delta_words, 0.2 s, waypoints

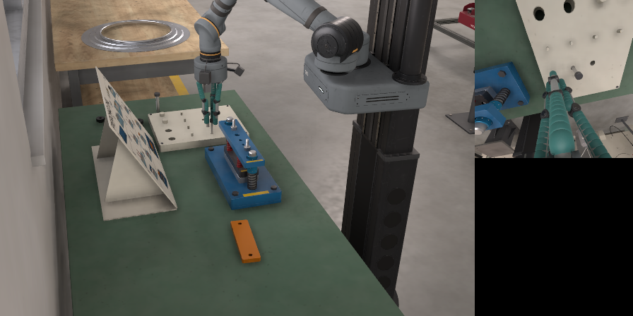R -77 802 1705, 0 100 -1, -72 1 69, 17. Base. Camera 879, 0 48 88, 100 -1 0

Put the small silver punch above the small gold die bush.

R right 0 tipaway 0 close 7 B500500500
